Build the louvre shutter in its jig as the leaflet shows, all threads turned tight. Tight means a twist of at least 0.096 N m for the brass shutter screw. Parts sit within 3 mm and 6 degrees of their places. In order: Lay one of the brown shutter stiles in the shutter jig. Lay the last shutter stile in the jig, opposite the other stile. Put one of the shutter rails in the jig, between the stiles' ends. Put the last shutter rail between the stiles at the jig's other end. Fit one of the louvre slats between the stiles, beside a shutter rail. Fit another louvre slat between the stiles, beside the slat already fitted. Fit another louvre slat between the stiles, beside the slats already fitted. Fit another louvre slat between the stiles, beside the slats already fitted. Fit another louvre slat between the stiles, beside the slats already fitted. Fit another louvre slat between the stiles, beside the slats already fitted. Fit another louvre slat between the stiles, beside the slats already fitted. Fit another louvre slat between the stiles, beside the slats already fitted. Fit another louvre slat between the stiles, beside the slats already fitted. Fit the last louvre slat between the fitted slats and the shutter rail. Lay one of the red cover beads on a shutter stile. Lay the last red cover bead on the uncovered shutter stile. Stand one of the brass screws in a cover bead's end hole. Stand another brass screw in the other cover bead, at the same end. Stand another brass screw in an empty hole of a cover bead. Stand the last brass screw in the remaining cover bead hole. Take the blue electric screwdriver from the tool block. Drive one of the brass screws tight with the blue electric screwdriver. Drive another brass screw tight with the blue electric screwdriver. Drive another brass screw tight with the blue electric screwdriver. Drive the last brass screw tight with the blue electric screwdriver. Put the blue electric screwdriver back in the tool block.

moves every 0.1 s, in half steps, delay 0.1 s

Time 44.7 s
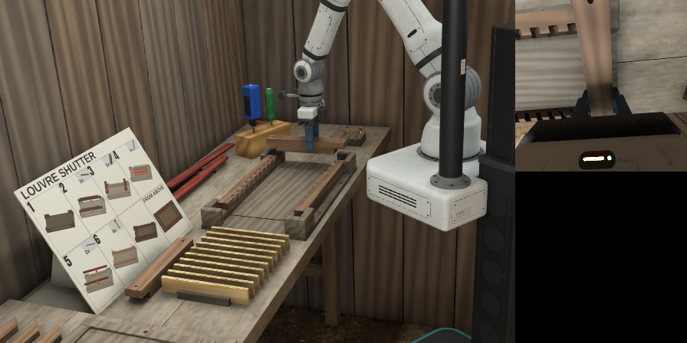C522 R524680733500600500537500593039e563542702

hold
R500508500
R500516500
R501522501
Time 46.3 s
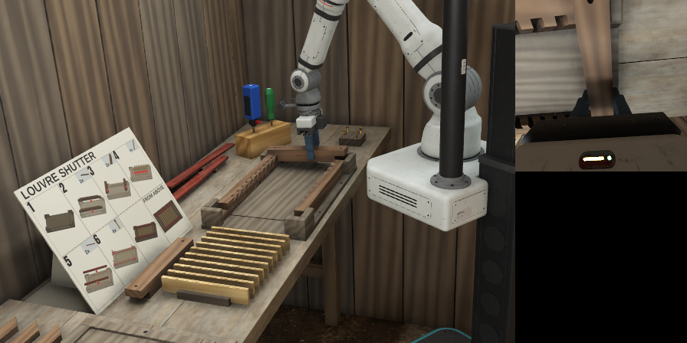C522 R525687734505600498537500593039e557548707

R497520503504500507500
R499522501503500506500
R500522500
R501516499
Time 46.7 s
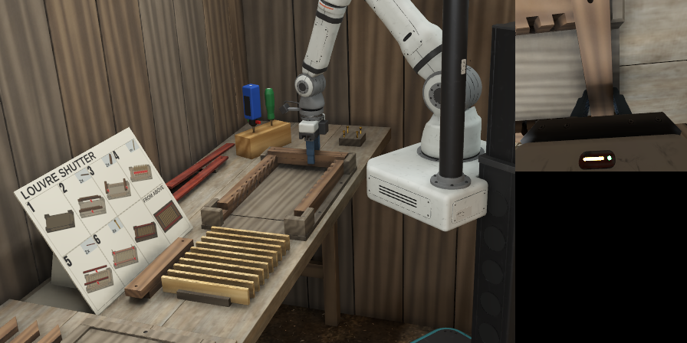C522 R525691734500600500537500593039e557549708

hold
hold
hold
R499502499501500501518
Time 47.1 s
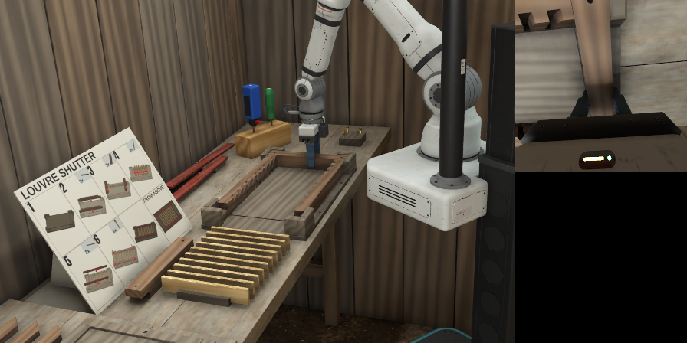C522 R525693734501600500537500593039e555550709

hold
hold
hold
hold
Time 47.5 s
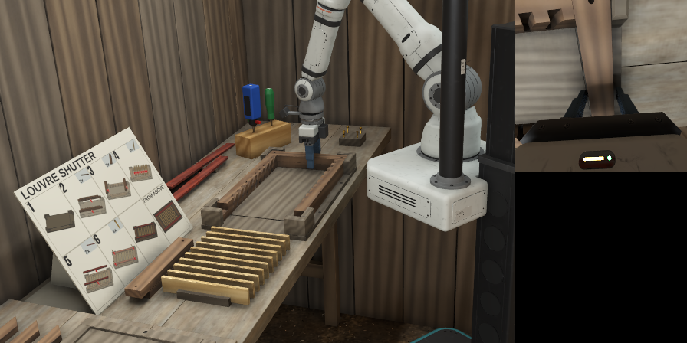C522 R525693734500600500536500593058e555550709

hold
hold
hold
R500472500
R499444499500498500491
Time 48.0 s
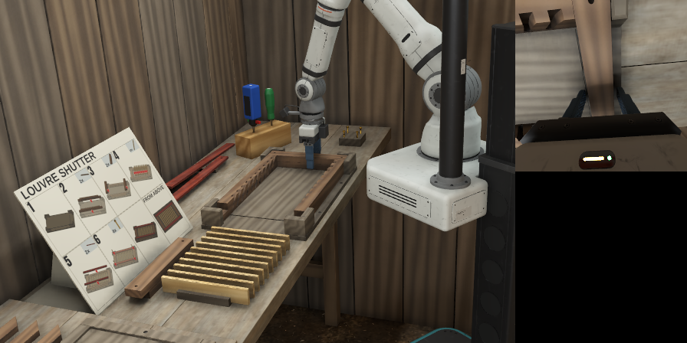C522 R525693734500600500537500593057e555550709

R496430490500496500500
R486438477500492500500
R467460451500482500500
R452482424499472499500
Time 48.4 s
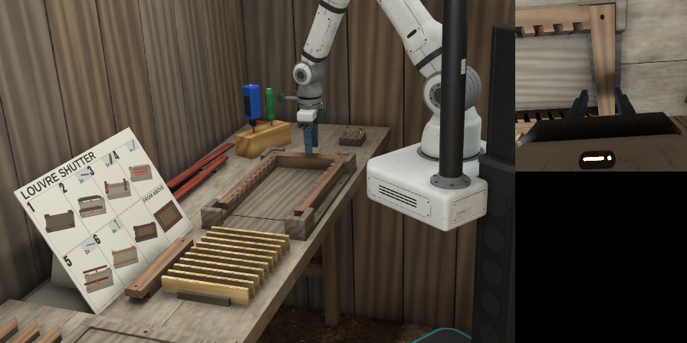C522 R523680731500600501533499595048e561543702

R443500408499466499500
R437508405500466500500
R437510405499466501500
R437508405499466501500
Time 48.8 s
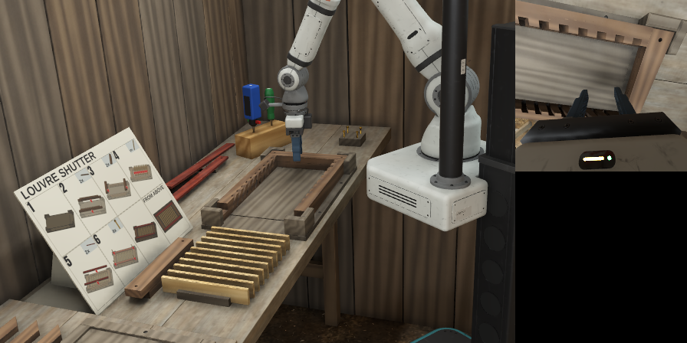C522 R511680712500600501510499600048e556542692

R437506405499466501500
R436506404500466500500
R436504404500468500500
R437502405499468501500
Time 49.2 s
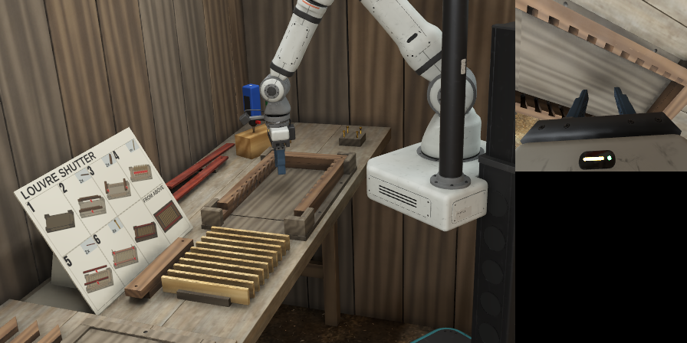C522 R498681692500600501485499599048e549544681

R437498405499468501500
R436496407497468500500
R434494405500470500500
R436494407500470500500
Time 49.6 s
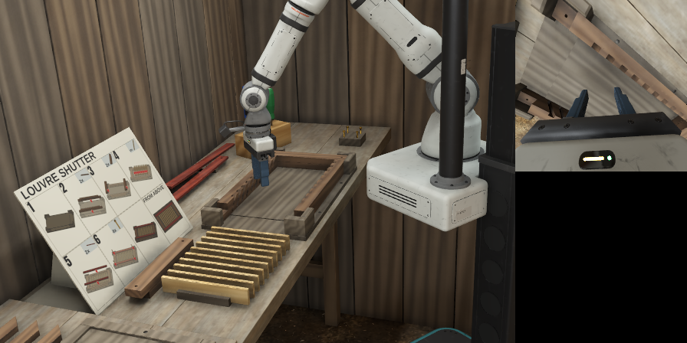C522 R487681675500600500466500594048e542548671

R436494407499470501500
R436496407499470501500
R436498407499470501500
R436500407500470500500
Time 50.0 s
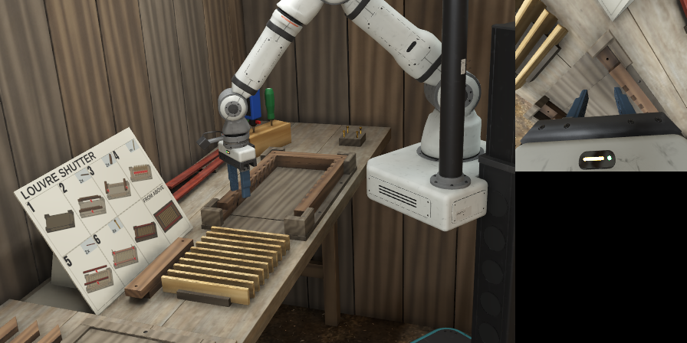C522 R472680653500600500444500583048e537553660

R436502407500470500500
R437502405499470501500
R437502405499470501500
R437504405500470500500
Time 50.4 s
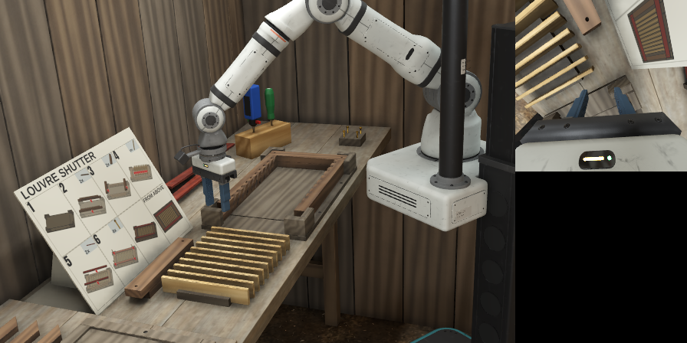C522 R461680636500600500430500571048e530562650

R436506407500468500500
R436506407499468501500
R436506407499470501500
R439506409499472501500
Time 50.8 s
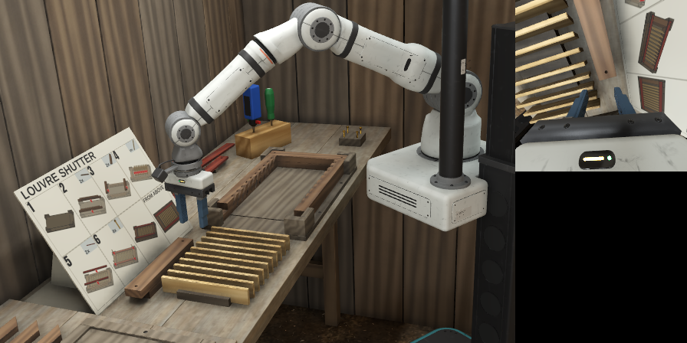C522 R448681616500600500415500553048e524575640

R447506421500474500500
R460504441499480501500
R478502468499490501500
R492500488
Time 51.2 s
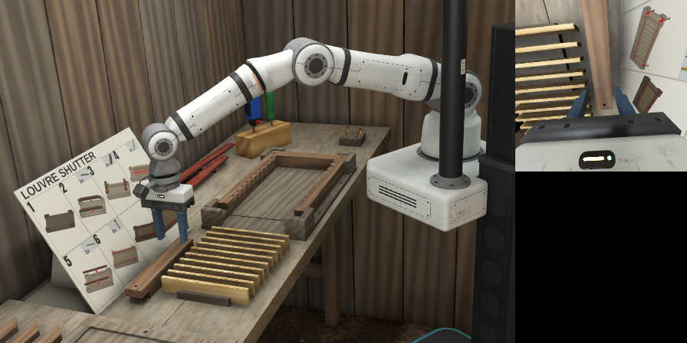C522 R436683599500600500407500536048e519593631

R499498499
hold
R499502499500500500497
R495518489
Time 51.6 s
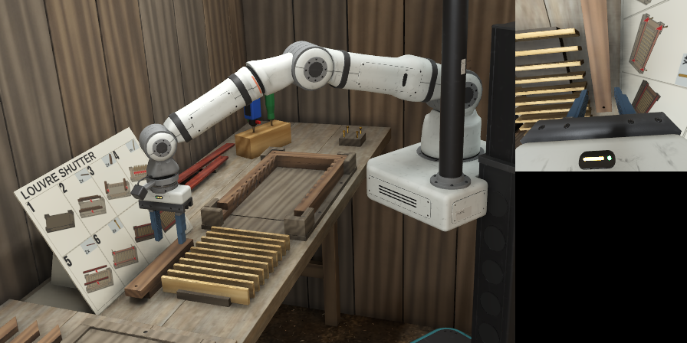C522 R436682599500600500407500536048e518595631

R488534478
R489546480
R493546487
R499542496
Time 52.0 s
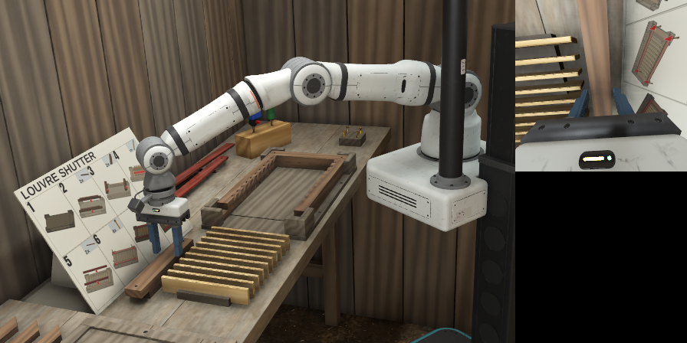C522 R434688595500600500407500536045e517603629

R499538499
R499524501
hold
hold
